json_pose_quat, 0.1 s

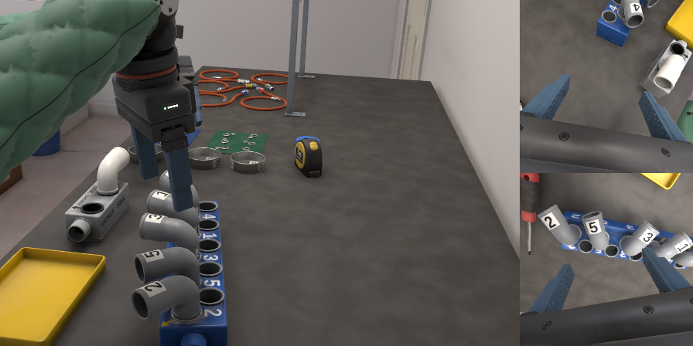R 593 -703 181, 12 -5 -99, 30 95 -1, 88. L 854 -405 126, -34 -62 -71, -88 48 0, 90. Camera 190 -1194 461, 70 60 -39, 66 -75 4
{"right": {"position": [0.593, -0.703, 0.181], "rotation": [0.061, 0.153, 0.986, -0.014], "gripper": 0.088}, "left": {"position": [0.854, -0.405, 0.126], "rotation": [0.328, 0.471, -0.795, 0.196], "gripper": 0.090}}

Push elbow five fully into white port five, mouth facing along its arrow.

{"right": {"position": [0.572, -0.669, 0.191], "rotation": [0.185, 0.155, 0.970, -0.033], "gripper": 0.110}, "left": {"position": [0.854, -0.405, 0.127], "rotation": [0.327, 0.471, -0.795, 0.196]}}
